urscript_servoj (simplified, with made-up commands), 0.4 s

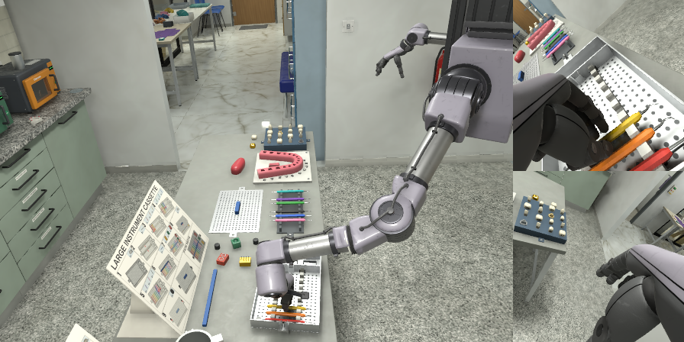R joints 2 81 92 80 -56 2, 488 -630 332, 0 0 -100, 100 0 0, 96, tips 15 -12 123, 26 105 124, 5 106 125, -16 106 122, -40 102 103. L joints 3 54 57 95 -79 -104, 323 595 29, 0 0 -100, -40 92 0, 10, tips 15 -35 125, 22 -60 125, 5 -59 126, -12 -42 57, -28 -40 51. Torso joints 786. Base. Camera -135 1263 946, 53 -68 -50, -81 -58 -8
right: servoj([0.0402, 1.4155, 1.6050, 1.3925, -0.9709, 0.0408])
right: rq_move(0)
right: set_thumb([0.015, -0.012, 0.123])
right: set_index([0.026, 0.105, 0.124])
right: set_middle([0.005, 0.106, 0.125])
right: set_ring([-0.016, 0.106, 0.122])
right: set_little([-0.040, 0.102, 0.103])
left: servoj([0.0497, 0.9343, 0.9882, 1.6493, -1.3784, -1.8077])
left: rq_move(229)
left: set_thumb([0.015, -0.035, 0.125])
left: set_index([0.022, -0.060, 0.125])
left: set_middle([0.005, -0.059, 0.126])
left: set_ring([-0.012, -0.042, 0.057])
left: set_little([-0.028, -0.040, 0.051])
set_torso([0.786])
set_base([0.000, 0.000, 0.0000])

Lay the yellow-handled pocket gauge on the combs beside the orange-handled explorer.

right: servoj([0.0380, 1.4167, 1.6059, 1.3932, -0.9690, 0.0419])
left: servoj([0.0352, 0.9461, 1.0099, 1.6629, -1.3739, -1.7946])
left: rq_move(219)
left: set_thumb([0.014, -0.032, 0.124])
left: set_index([0.021, -0.060, 0.125])
left: set_middle([0.005, -0.061, 0.126])
left: set_ring([-0.012, -0.042, 0.056])
left: set_little([-0.027, -0.040, 0.051])
set_base([0.000, 0.000, 0.0002])
